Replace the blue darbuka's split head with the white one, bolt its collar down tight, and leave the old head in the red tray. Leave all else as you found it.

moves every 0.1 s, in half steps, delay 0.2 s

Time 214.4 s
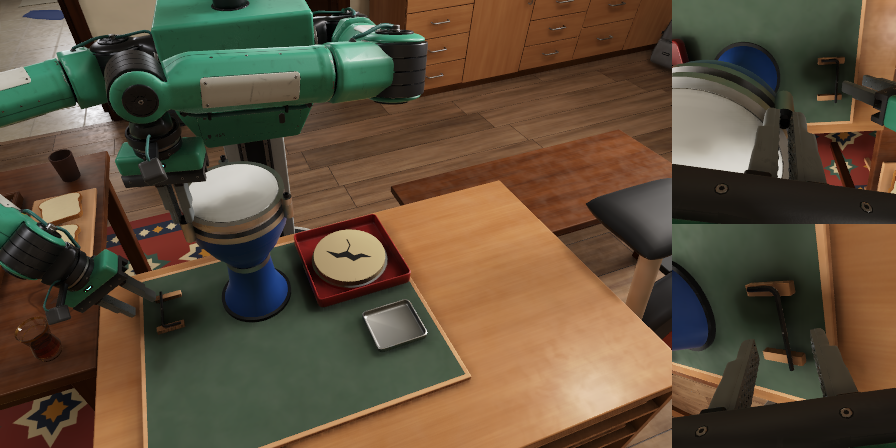C542 R399674387547587516418550472043e298601429 L436616384500600500400500501008e514575424

L498500500500566500510
L498500502500512498509
L496502503500456498500e523490507
L496502501500416500500
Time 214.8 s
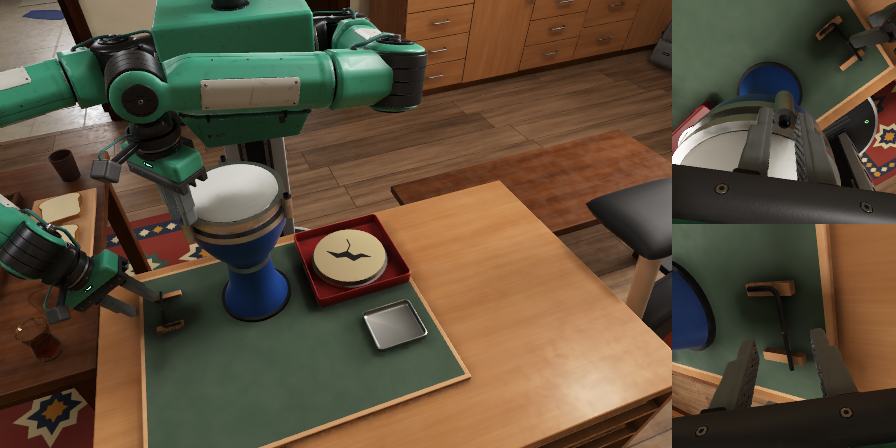C542 R400674387547587516418550472043e298601429 L436616384500600500416500554018e514578423

L496500501500396500500
L496500501500388500500
L496502501500386500500
L498502500500386500500
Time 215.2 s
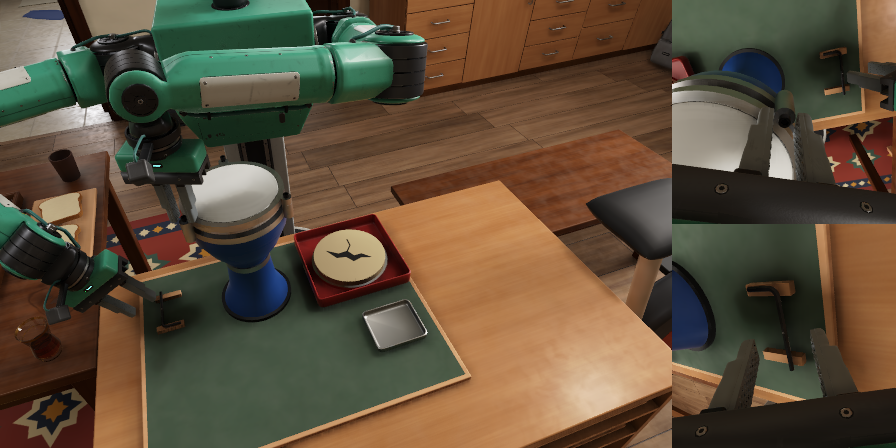C542 R400674387547587516418550472043e298600429 L436616384500600500400500507017e514576424

L498500502500386500500e524478511
L498500500500386500500
L496500501500386500500
L496502501500386500500
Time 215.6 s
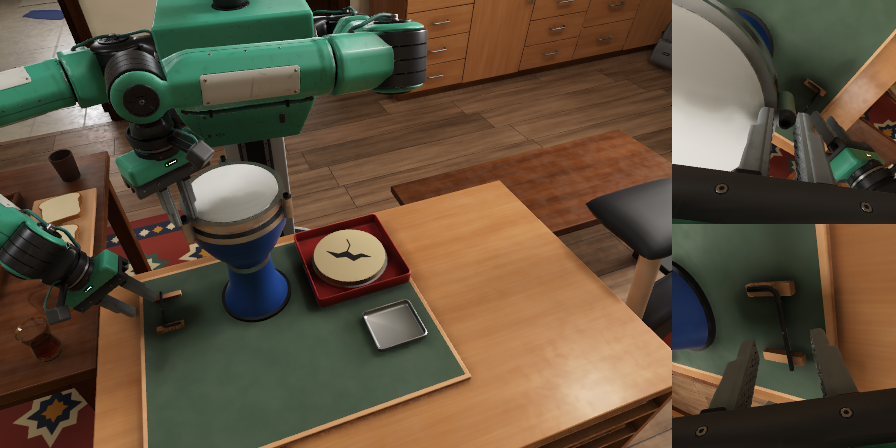C542 R400674387547587516418550472043e298600429 L436616384500600500436500423017e514572425

L496502501500386500500
L498500500500386500500e520474513
L498500502500388500500
L498500502500388498500
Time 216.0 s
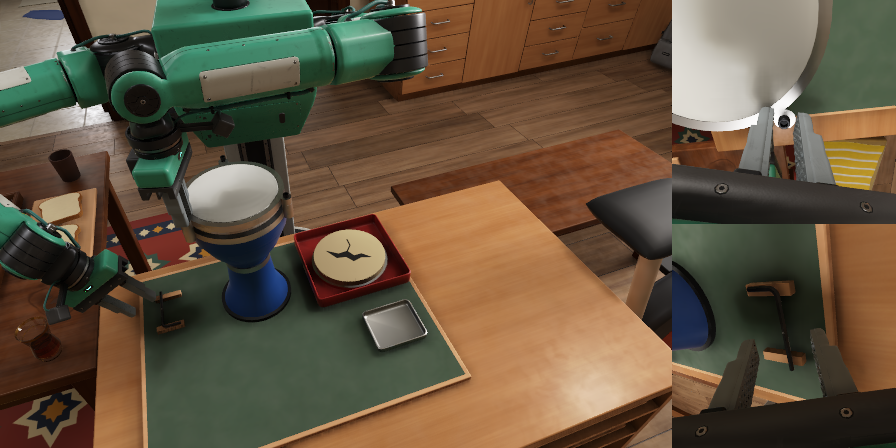C542 R400674387547587516418550472043e298601429 L436616384499600500513500401017e514568427

L496502501500386500500
L496500501500386500500
L498500500500386500500e517468518
L498500500500386498500
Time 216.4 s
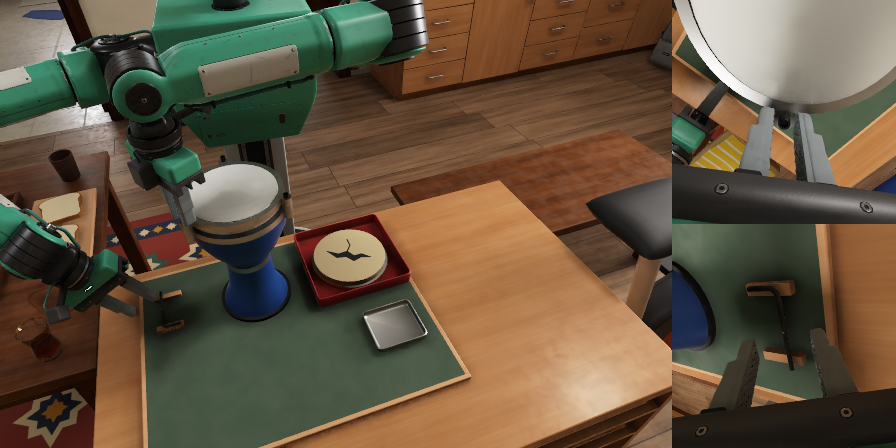C542 R400674387547587516418550472043e298601429 L436616384499600500576500435017e513562429

L496502501500386498500
L496502501500388500500
L498500500500388500500
L498500500500386500500e505464521
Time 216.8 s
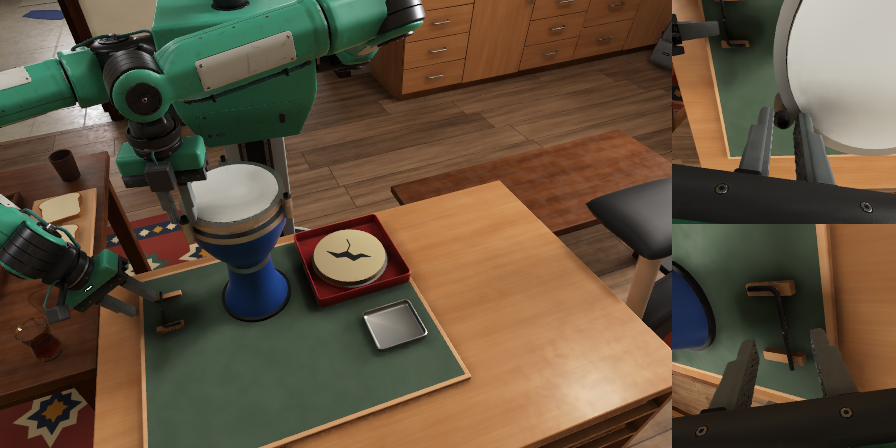C542 R400674387547587516418550472043e298601429 L436616384500600499597500522017e511555432

L498500500500386498500
L496500503500386498500
L496502503500390500500
L498502500500404500500
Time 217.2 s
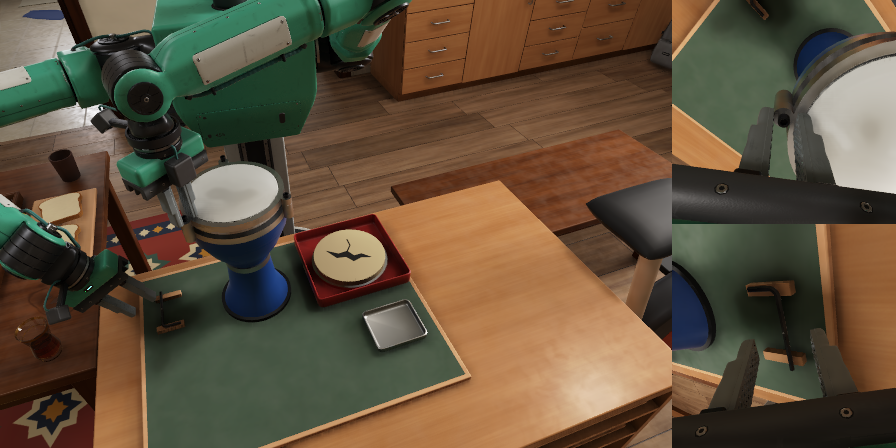C542 R400674387547587516418550472043e298600429 L436616384501600500549500587017e508548436

L498500500500424500500
L498500500500456500500
L496500501500484500500
L498502500
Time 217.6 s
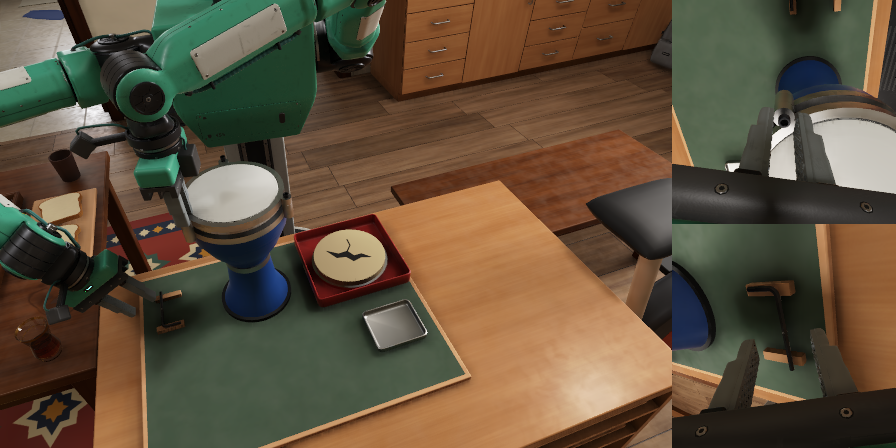C542 R400674387547587516418550472043e298601429 L436616384500600500492500600017e504542439

hold
L498502500500506500483
L496502501500530500500
L496500501500558500500
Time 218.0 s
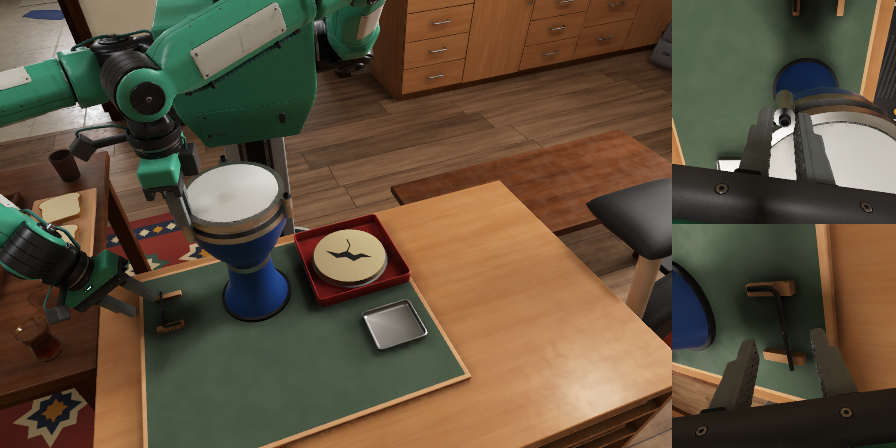C542 R400674387547587516418550472043e298601429 L436616384500600500485500599017e504542439

L496500501500586500500
L496500501498604500500
L496500501498612500500
L496500503500614500500e540530486
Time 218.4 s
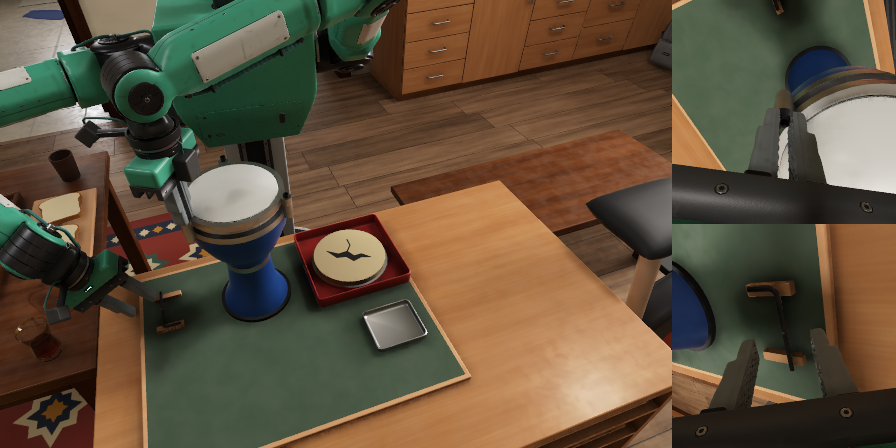C542 R400674387547587516418550472043e298601429 L436616384500600500533500595008e506545437

L496500503500614500500
L496500503500614500500
L496500503500614500500
L496500503502612500500
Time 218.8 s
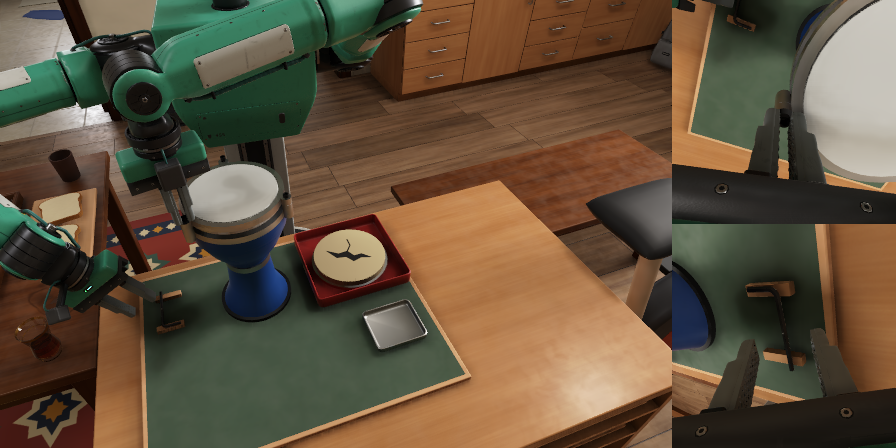C542 R399674387547587516418550472043e298600429 L436616384500600499592500540008e510552433

L498500502502612500500
L498500502500614500500e533528493
L498500502500614502500
L498500502500614500500
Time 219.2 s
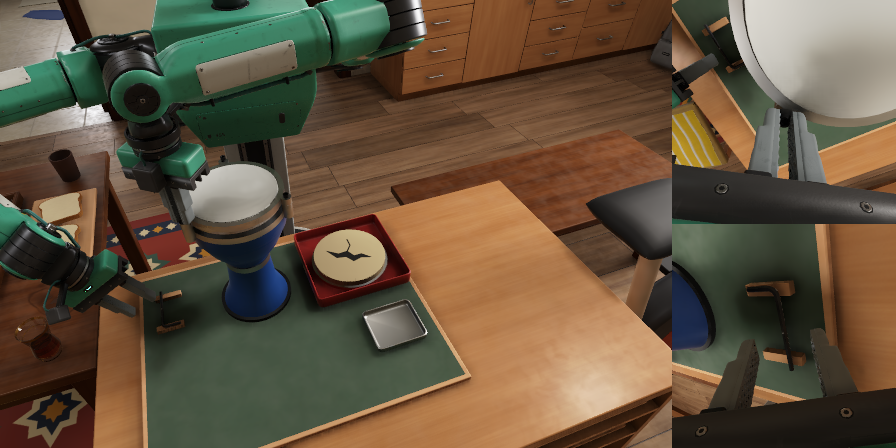C542 R399674387547587516418550472043e298600429 L436616384500600499591500459008e512559430

L498500502500614500500
L498500502502612500500
L498500502502612500500
L498500502500614500500e524520497
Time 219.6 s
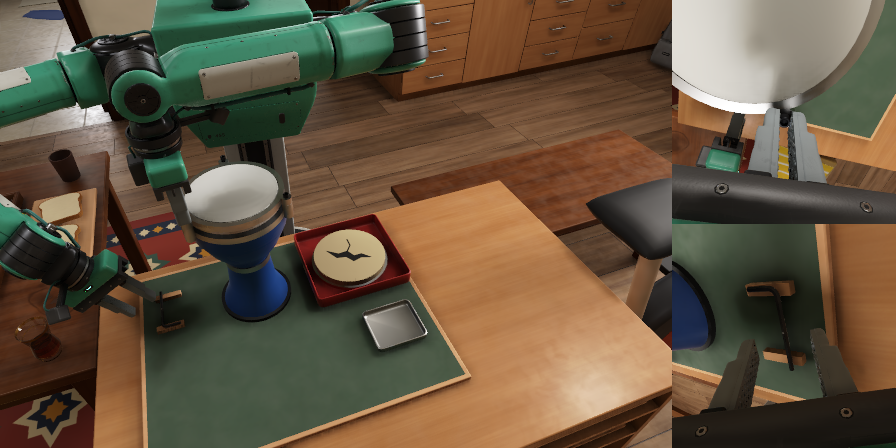C542 R399674387547587516418550472043e298601429 L436616384499600500531500405008e514565428

L498500502500614500500
L498500502500614500500
L498500502500614500500
L498500502500614500500
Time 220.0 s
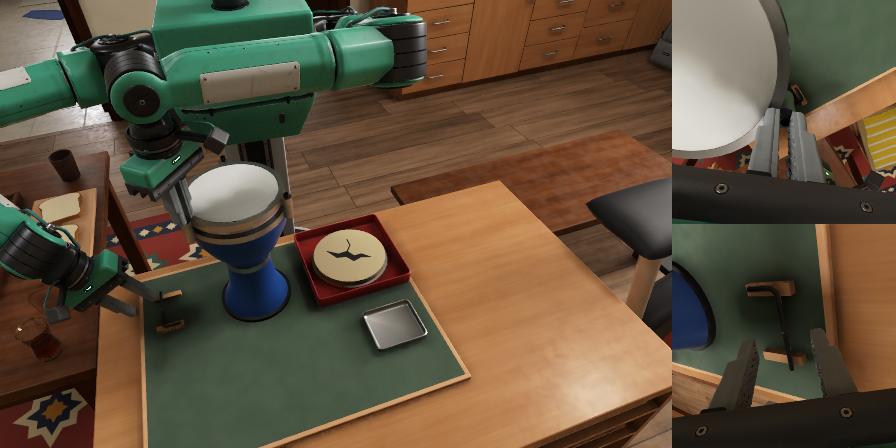C542 R400674387547587516418550472043e298600429 L436616384499600501451500413008e514570426

L498500502500612500500
L498500502500612500500
L498500500500614500500
L498500500500612500500e522512501
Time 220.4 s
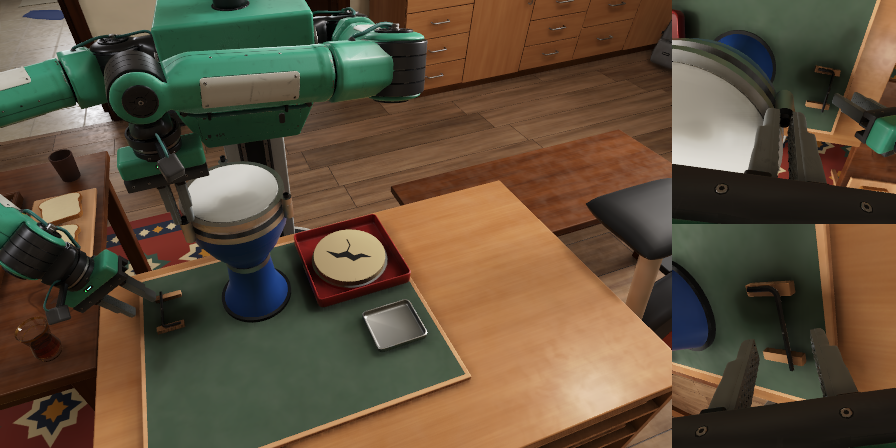C542 R400674387547587516418550472043e298601429 L436616384500600501403500477008e514575424

L496500501500598500500
L496500501498572500510
L496500501498514500509
L496500501500458500500
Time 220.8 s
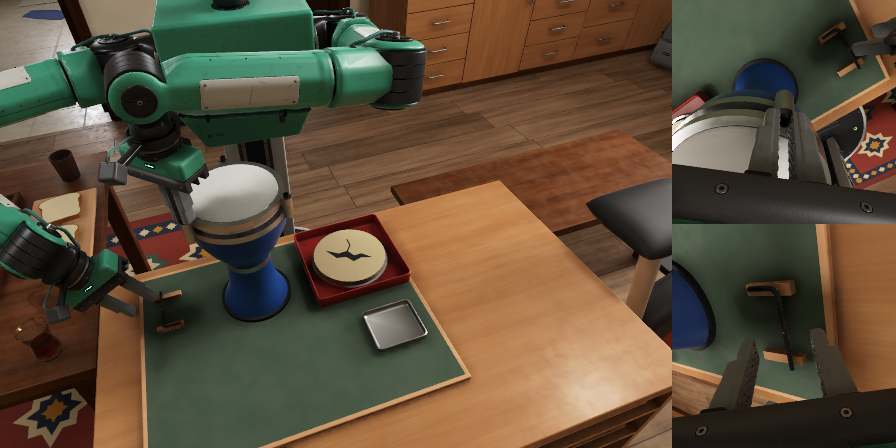C542 R400674387547587516418550472043e298600429 L436616384501600501410500544008e514577424

L496500503500416500500
L496502503500396500500
L498500500500388500500
L498500500502386500500
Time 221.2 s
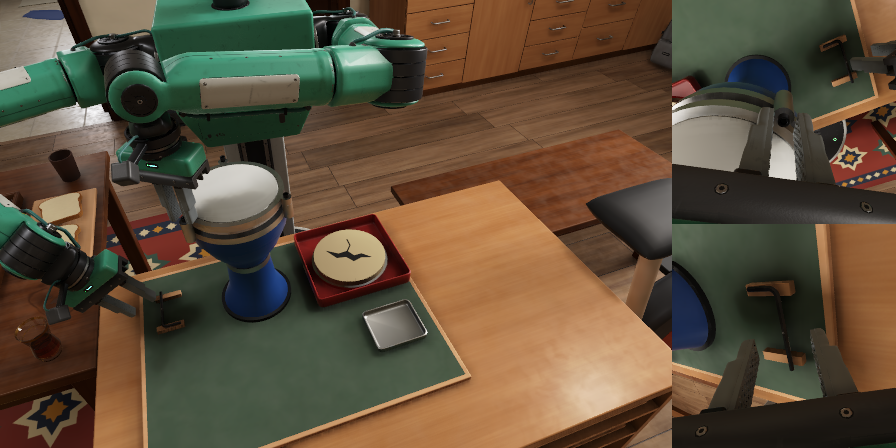C542 R400674387547587516418550472043e298600429 L436616384500600500401500516017e514577424

L496502501500386500500e524480511
L496502501500386500500
L498500500500386498500
L498500500500386500500
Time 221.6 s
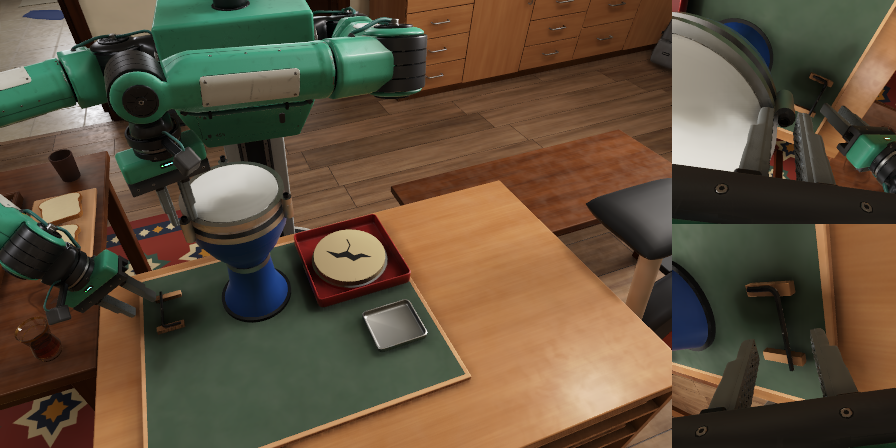C542 R400674387547587516418550472043e298601429 L436616384500600500421500438017e514573425

L496502501500388500500
L496502503500388500500
L496500501500386498500e520474513
L496500501500386500500
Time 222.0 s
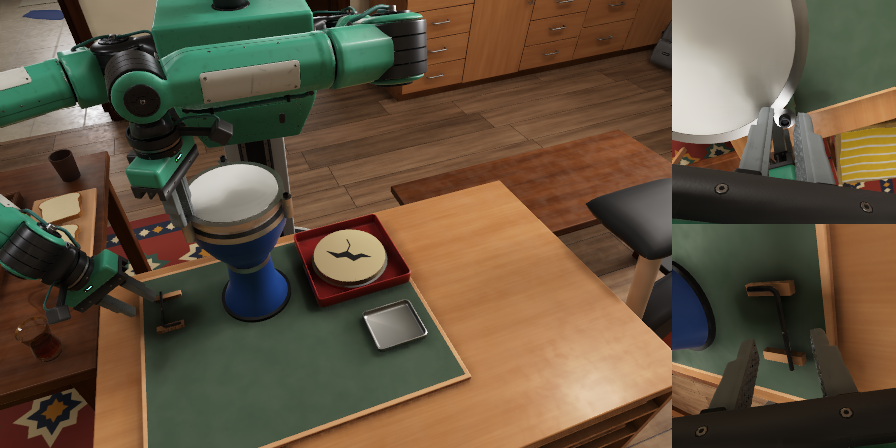C542 R400674387547587516418550472043e298601429 L436616384499600500492500400017e514569426

L496500501500386500500
L498502500500386500500
L498500500500386498500e517468518
L498500500500386498500
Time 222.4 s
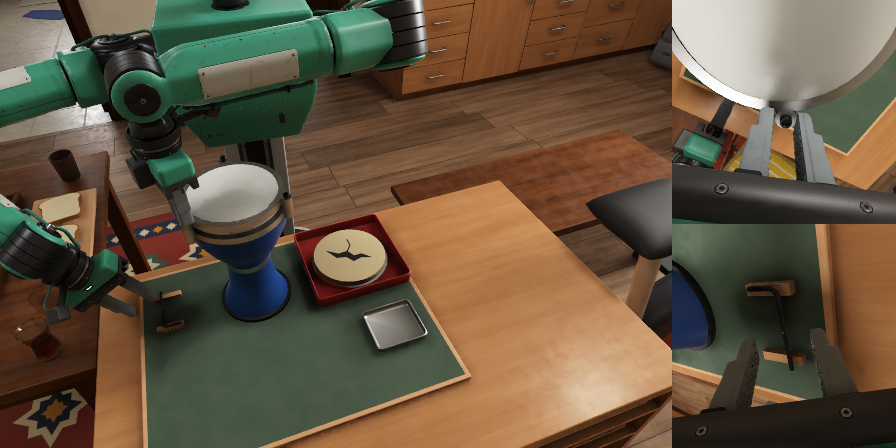C542 R400674387547587516418550472043e298600429 L436616384499600500569501427017e514564428

L496500501500386500500
L496502501500388500500
L498500500500388500500
L496502503500386498500
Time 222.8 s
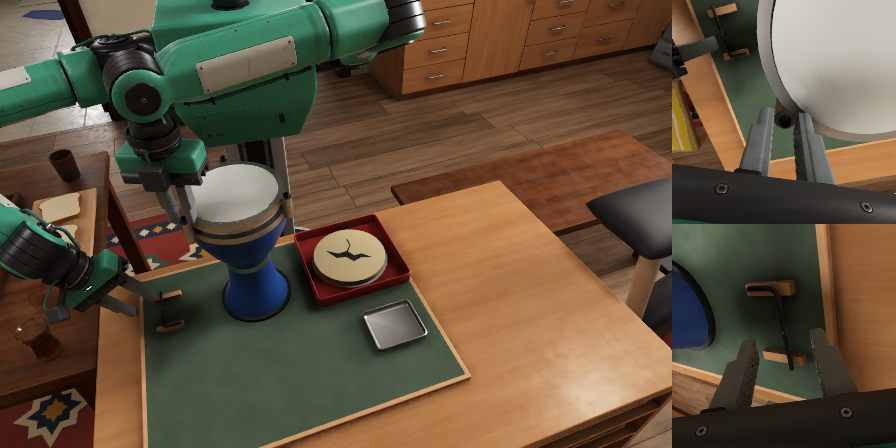C542 R399674387547587516418550472043e298600429 L436616384499600500600501502017e512557431

L496500503500386498500e505462523
L496500501500386500500
L498500500500386500500
L498502500500390500500
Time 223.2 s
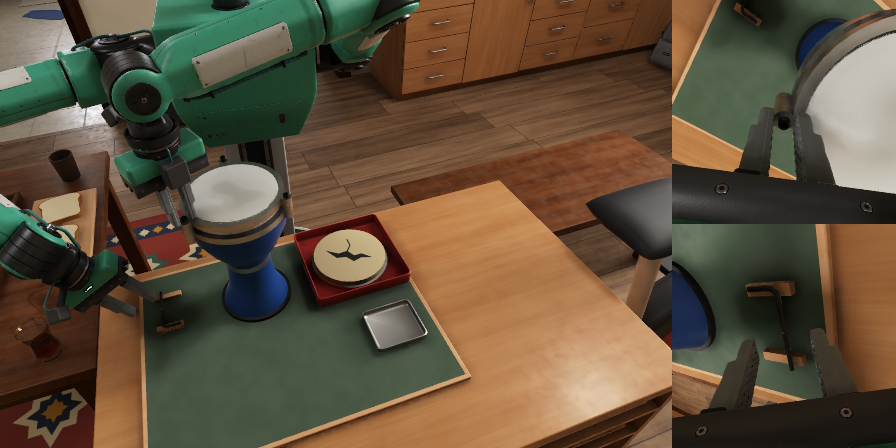C542 R400674387547587516418550472043e298600429 L436616384500600500566500575017e509551434

L498500500500404498500
L498500500500424498500
L496500501500456500500
hold
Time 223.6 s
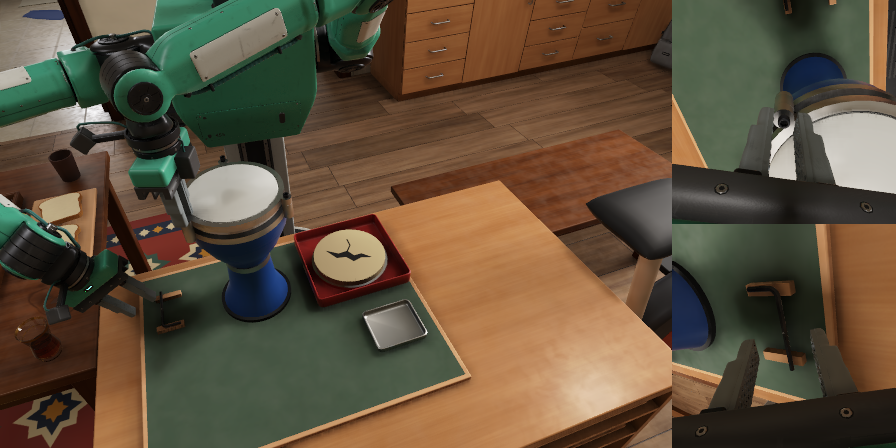C542 R400674387547587516418550472043e298601429 L436616384501600500505500600017e505544438

L498502502500498500500
hold
hold
L496500501
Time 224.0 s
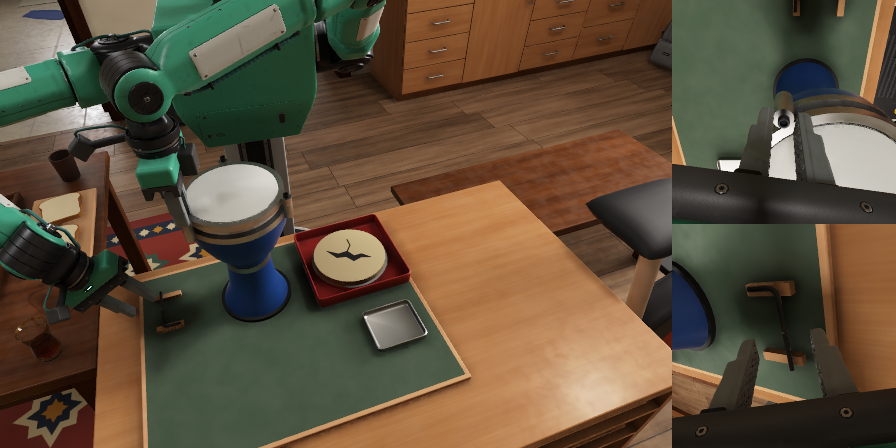C542 R400674387547587516418550472043e298600429 L436616384500600500485500599017e504543439

L496500501500506500483
L498500500500530502500
L498502502500558500500
L498502502500586500500
L498502500500604500500
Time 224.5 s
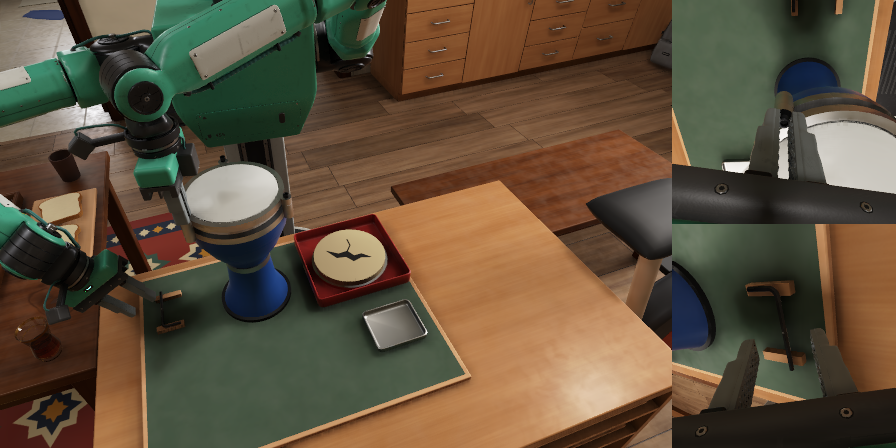C542 R399674387547587516418550472043e298600429 L436616384500600500494500600008e505544438

L498502500500612500500e540530486
L498500500500614500500
L498500500500614500500
L496500501500612500500
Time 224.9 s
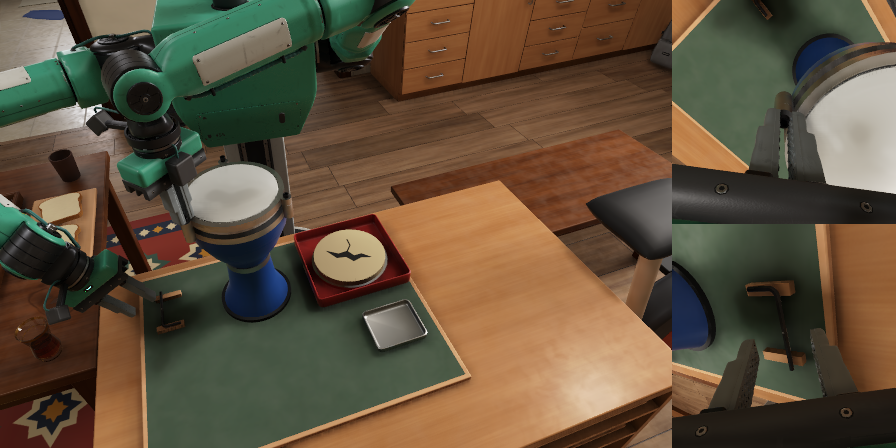C542 R400674387547587516418550472043e298601429 L436616384500600500560500580008e508549435

L496500501500612500500
L496500501500614500500
L496500501500614502500
L496500501500614502500e531526493
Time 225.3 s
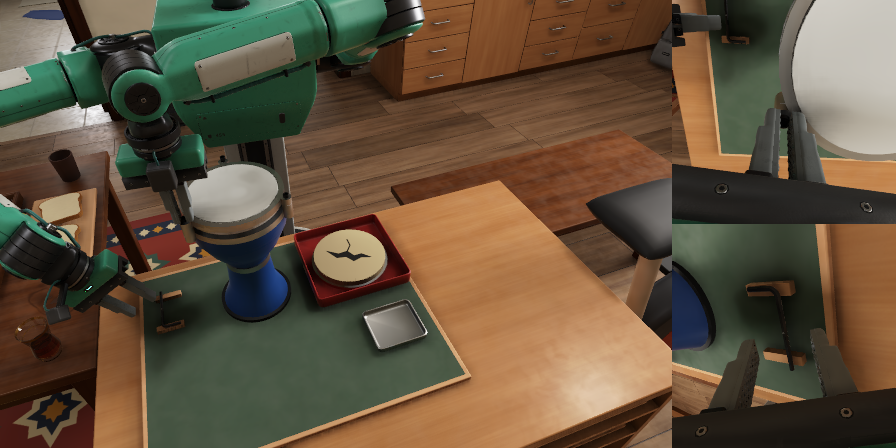C542 R400674387547587516418550472043e298601429 L436616384500600500600500510008e511556431

L496500501500614500500
L496500501500614500500
L496500501500612502500
L496500501500612502500
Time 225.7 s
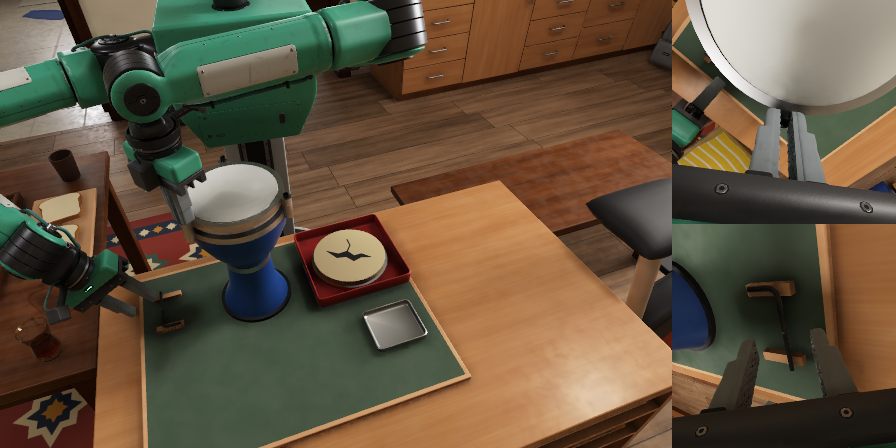C542 R400674387547587516418550472043e298601429 L436616384500600500574500433008e513562429

L496500503500614500500
L496500503500614500500
L494500503500614500500
L496500503500614502500e524518497
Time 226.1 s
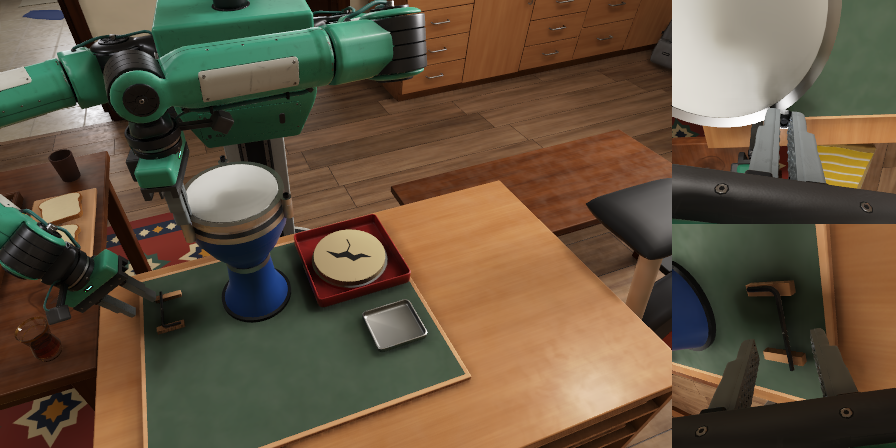C542 R400674387547587516418550472043e298601429 L436616384500600500511500401008e514568427

L496500503502614502500
L496500503502614500500
L496500503500614500500
L496500503500614500500
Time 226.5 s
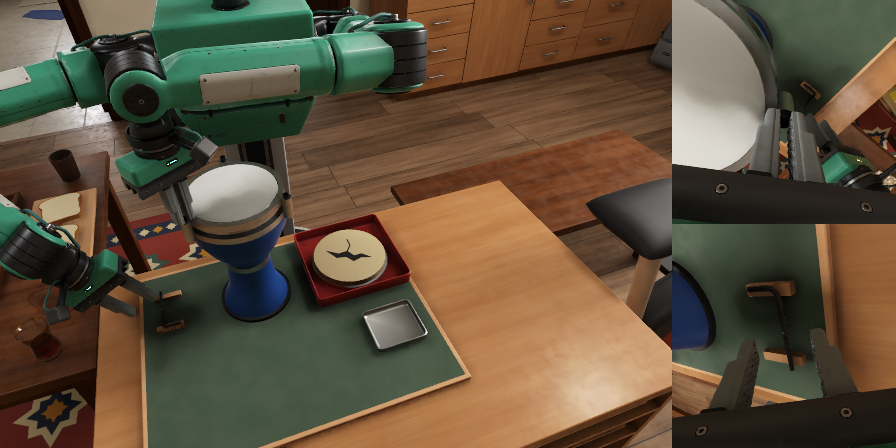C542 R400674387547587516418550472043e298600429 L436616384500600500427500432008e514572425

L496500503500614500500
L496500503500610500500
L496500503500596500500
L496500503500572500510
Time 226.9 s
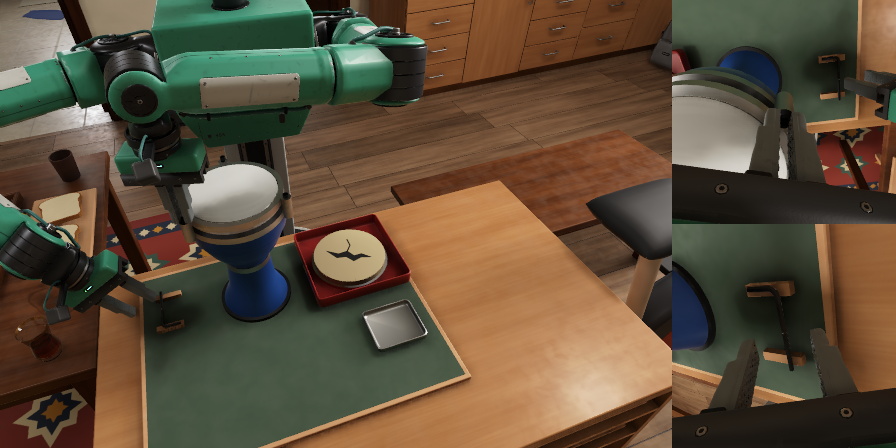C542 R400674387547587516418550472043e298600429 L436616384500600500400500509008e514577424

L496500503500516500500
L498500502500460500500
L498502500500418500500e523488507
L498502500500396500500
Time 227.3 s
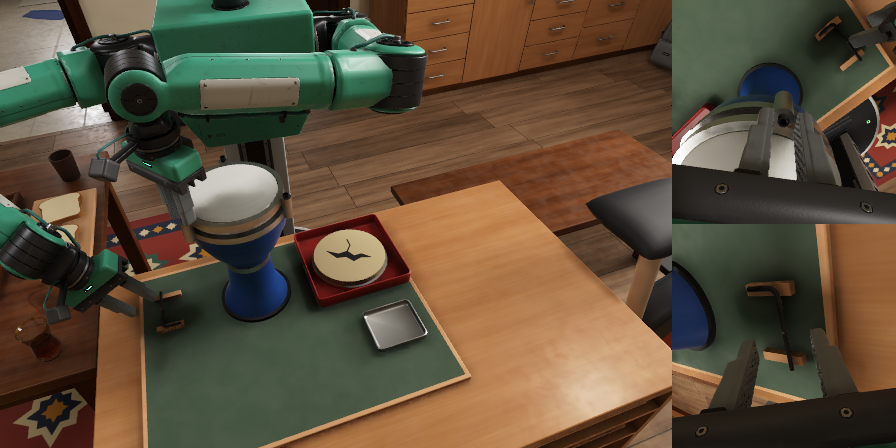C542 R400674387547587516418550472043e298600429 L436616384500600500415500553018e514579423

L496500501500388500500
L496500501502388500500
L498502500500386500500
L498502500500386500500e524478511
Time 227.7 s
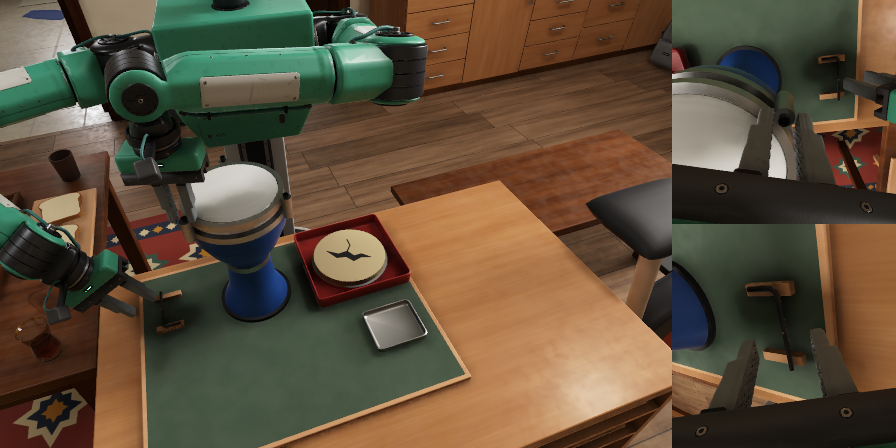C542 R400674387547587516418550472043e298601429 L436616384500600500401500487018e514576424

L498500502500386500500
L496500501500386500500
L496500501500386498500
L496502501500388500500
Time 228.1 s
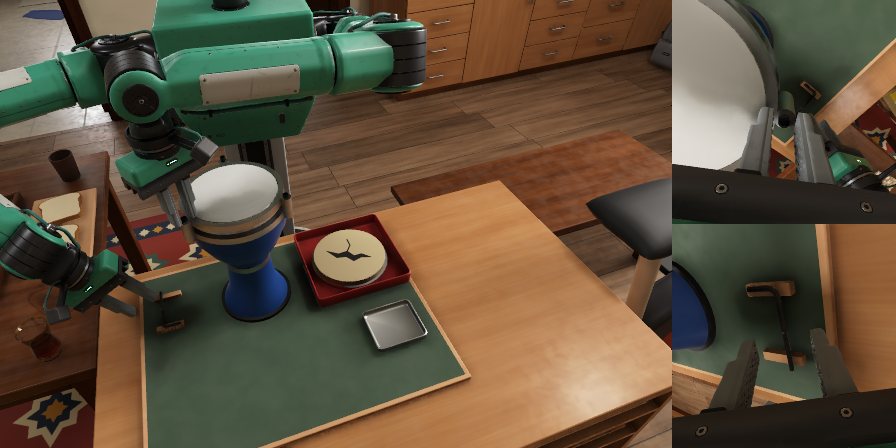C542 R400674387547587516418550472043e298601429 L436616384500600500443500418018e514571426

L498502500500388500500
L498500502500386500500
L498500500500386500500
L496500501500386498500e518470516
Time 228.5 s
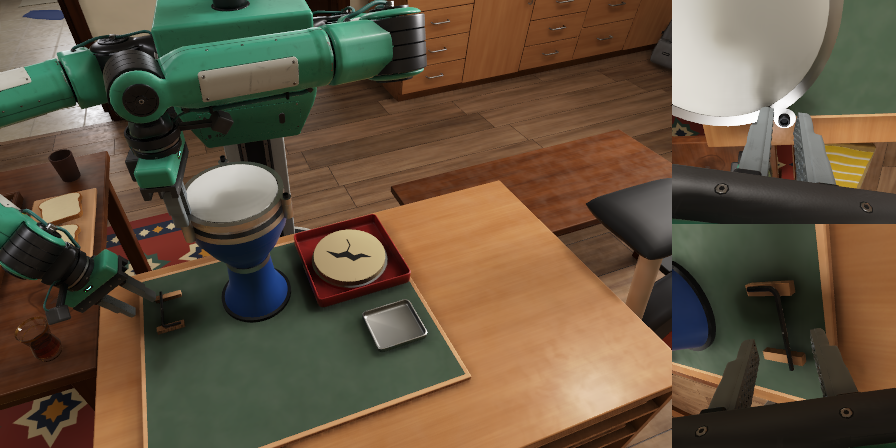C542 R399674387547587516418550472043e298601429 L436616384500600500511500401018e514567427

L496502501500386498500
L496500503500386500500
L498502502500388500500
L498500500500388500500
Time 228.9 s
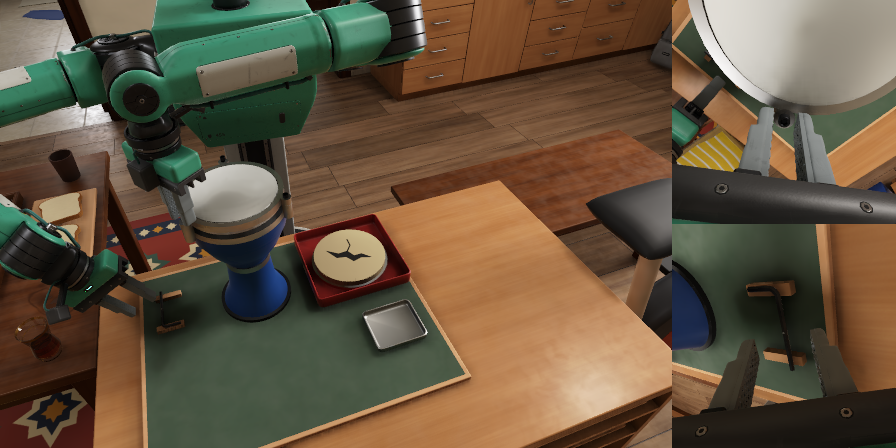C542 R400674387547587516418550472043e298600429 L436616384500600500587500451018e513561429

L496500501500386500500e511466521
L496500501500386498500
L498500500500386498500
L498500500500386500500
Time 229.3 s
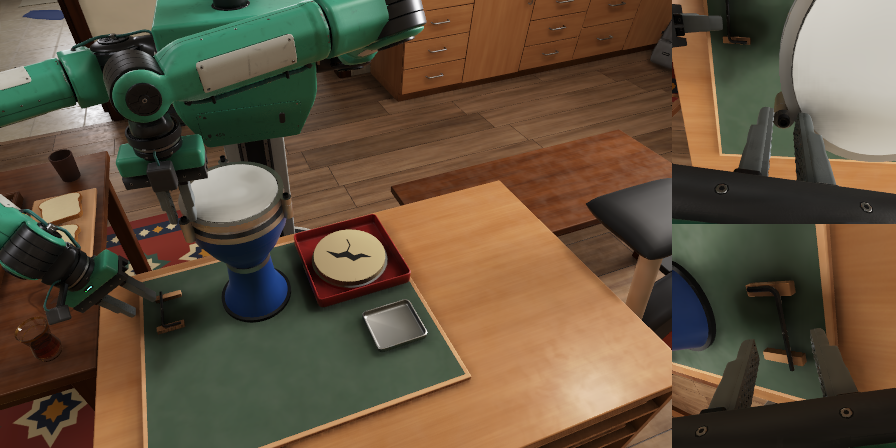C542 R400674387547587516418550472043e298601429 L436616384499600500595501531018e511555432

L498500500500388500500
L498502500500390500500
L496502501500404498500
L496500503500426498500
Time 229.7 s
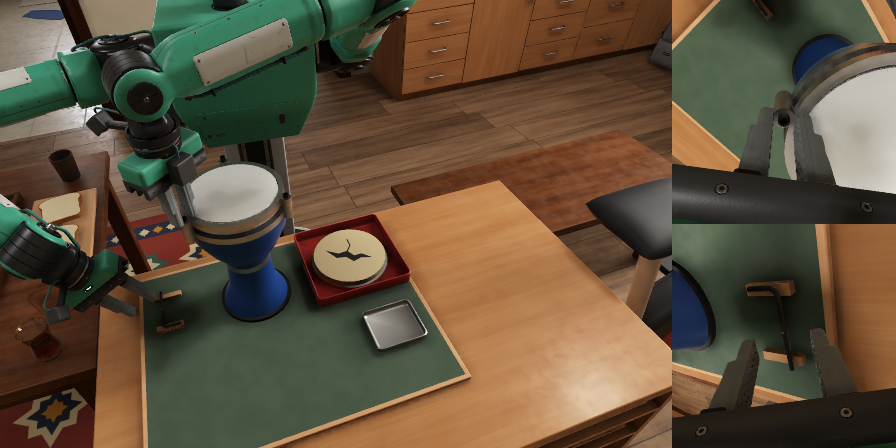C542 R399674387547587516418550472043e298601429 L436616384500600500550500586018e508548435

L496500501500458500500
hold
L500502500
hold
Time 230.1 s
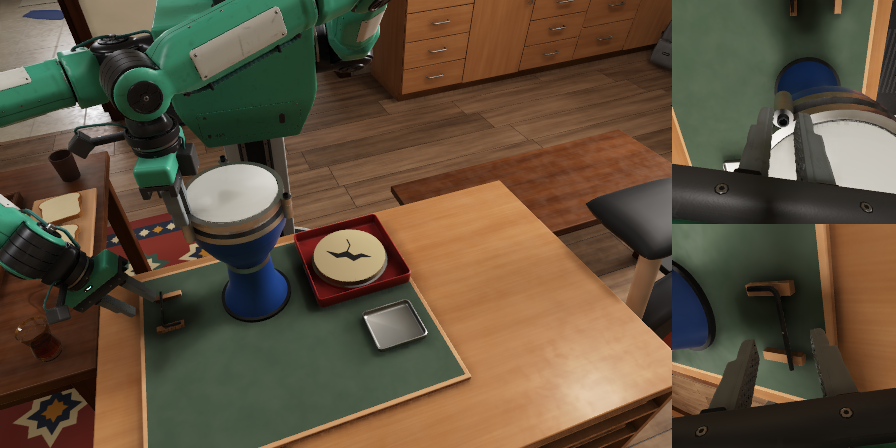C542 R399674387547587516418550472043e298601429 L436616384500600500490500600018e505544438

hold
hold
L498500500500506498482
L498502500500536498500
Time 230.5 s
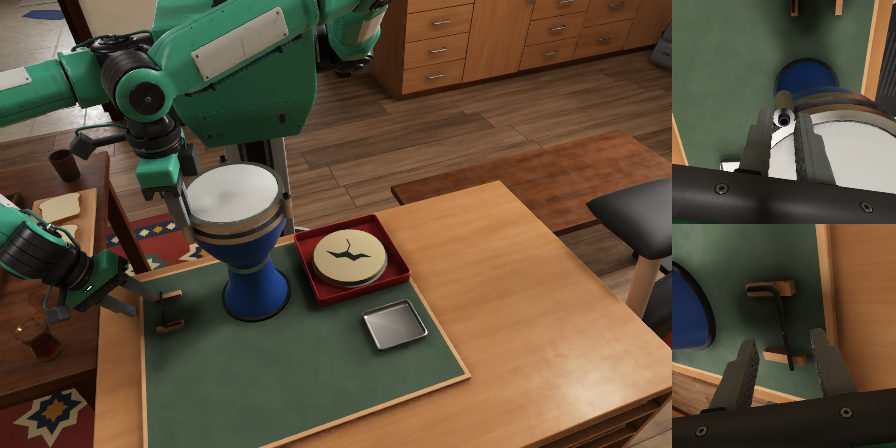C542 R400674387547587516418550472043e298601429 L436616384500600500488500599018e505544438

L496502501500570500500
L496502501500596502500e541522488
L496502503500610500500
L496502503500614500500
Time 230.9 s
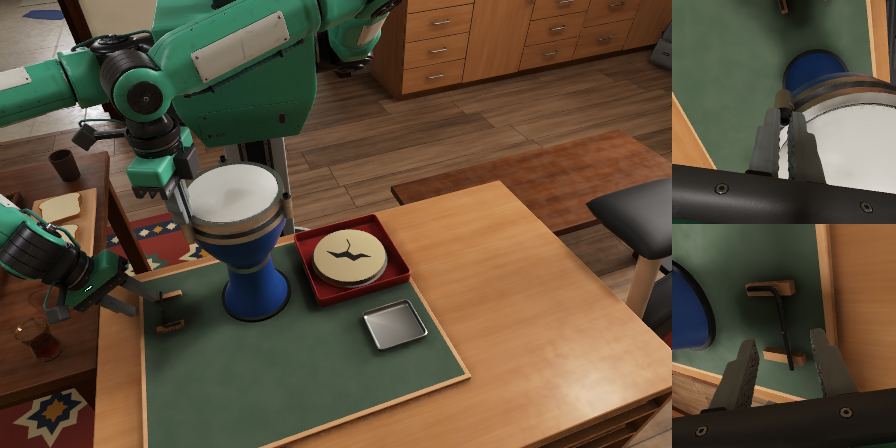C542 R400674387547587516418550472043e298601429 L436616384500600500522500598008e506546437

L496502503500614500500
L496502503500612502500
L496502503500612500500
L496502503500614500500
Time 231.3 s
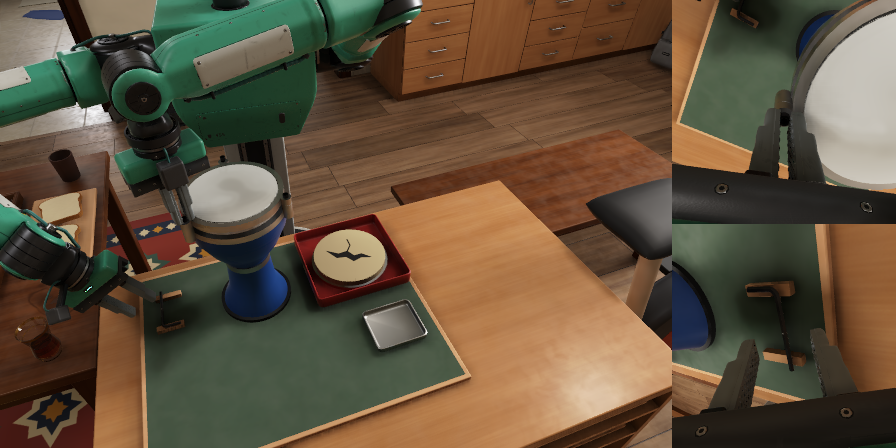C542 R400674387547587516418550472043e298600429 L436616384500600499581500559008e510552433

L499502504502614500500
L499502504502614500500
L498502502500614500500
L498502502500614500500e529526494
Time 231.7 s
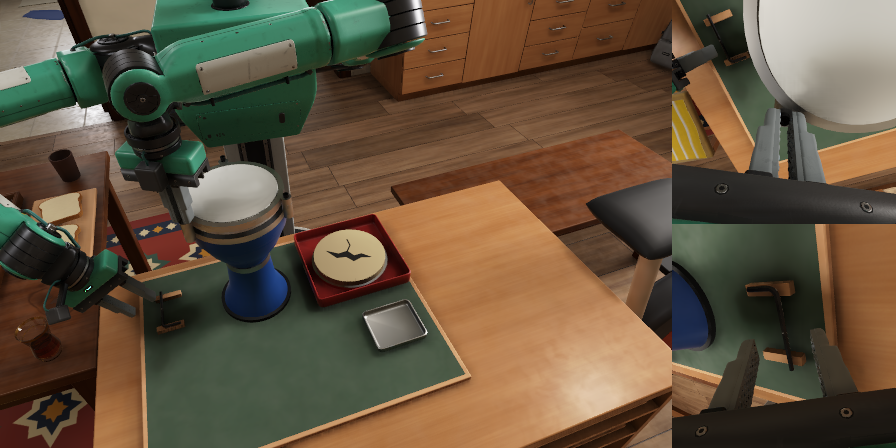C542 R399674387547587516418550472043e298600429 L436616384500600499598500480008e513559430

L499502504502614500500
L499502504502612500500
L498502502502612500500
L500502502500614500500
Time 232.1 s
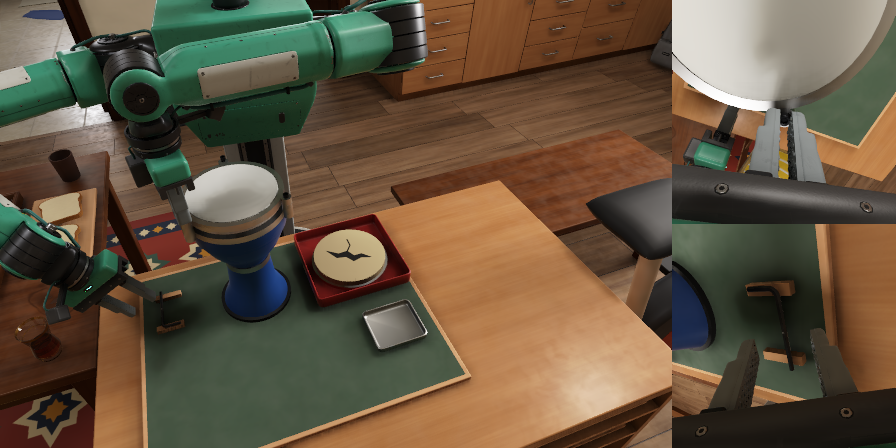C542 R399674387547587516418550472043e298600429 L436616384500600499551500414008e514565428

L500502502500614500500
L500502502500614500500
L498502502500614498500e520516499
L498500502500612498500
